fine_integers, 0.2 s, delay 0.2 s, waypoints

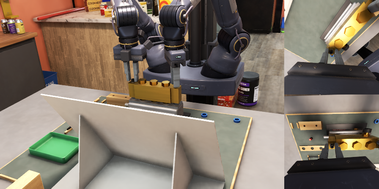R 503 -77 169, 0 0 -100, -7 100 0, 20. L 502 91 169, 0 1 -100, -83 -56 0, 20. Base. Camera 1363 423 542, -80 -43 -41, -44 89 -8
50348,-7721,16901,1106,-31392,-49,2039,50218,9057,16873,-27707,14716,62,2040,0,0,0

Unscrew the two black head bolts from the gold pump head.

50355,-7646,16935,-12915,-28624,-51,2039,50241,9114,16933,-18305,25476,52,2040,-6,8,1
